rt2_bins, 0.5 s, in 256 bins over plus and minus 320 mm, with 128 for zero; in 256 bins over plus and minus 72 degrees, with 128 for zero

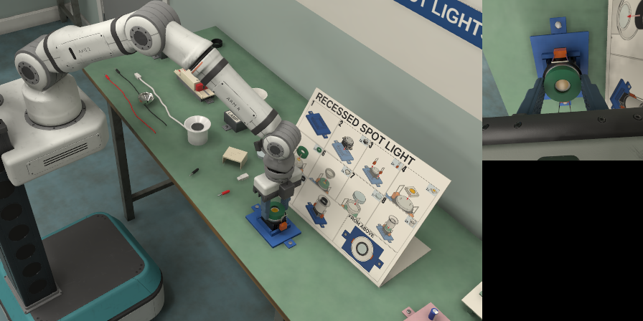R 344 -609 62, 0 -1 -100, 100 -7 0, 49. Camera -342 -1278 1086, 48 56 -67, 78 -62 4

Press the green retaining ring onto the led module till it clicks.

0 128 128 136 128 128 128 165
